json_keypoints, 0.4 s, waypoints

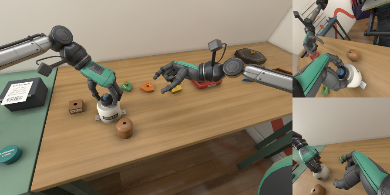R 476 -192 971, -2 82 -57, 100 2 -1, 39, tips 15 9 125, 15 84 126, 6 44 74, -10 40 66, -22 39 59. L 496 1 919, 0 0 -100, 47 88 0, 46, tips 15 -16 125, 24 -78 125, 6 -78 126, -10 -42 56, -22 -42 51. Base. Head -17 39. Camera 142 -26 1283, 65 -23 -73, -29 -96 4
{"right": {"points": [478.2, -290.6, 1039.6, 446.3, -192.8, 971.0, 505.6, -191.9, 970.4], "thumb": [14.7, 9.4, 124.5], "index": [14.7, 83.9, 125.6], "middle": [6.3, 43.6, 74.0], "ring": [-9.9, 39.9, 65.6], "little": [-21.6, 39.1, 59.4]}, "left": {"points": [496.2, 1.4, 1039.1, 511.4, 30.5, 919.0, 480.1, -27.9, 919.2], "thumb": [15.5, -16.5, 124.5], "index": [24.0, -77.8, 125.4], "middle": [6.0, -77.6, 125.8], "ring": [-10.0, -41.9, 56.5], "little": [-21.8, -41.6, 51.1]}, "base": [0.0, 0.0, 0.000], "head": [-0.298, 0.681]}

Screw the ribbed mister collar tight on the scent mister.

{"right": {"points": [477.8, -290.3, 1039.9, 445.9, -192.5, 971.3, 505.3, -191.6, 970.7], "thumb": [14.9, 8.9, 124.5], "index": [14.8, 84.1, 125.6], "middle": [6.2, 43.5, 73.7], "ring": [-10.0, 40.0, 65.4], "little": [-21.4, 39.1, 59.4]}, "left": {"points": [494.7, 3.4, 1041.1, 482.0, 36.1, 920.8, 505.7, -32.3, 921.5], "thumb": [15.8, -12.6, 124.5], "index": [24.0, -80.3, 125.4], "middle": [6.0, -80.6, 125.8], "ring": [-9.9, -39.7, 61.9], "little": [-21.5, -40.6, 57.7]}, "base": [-0.1, 0.1, 0.000]}
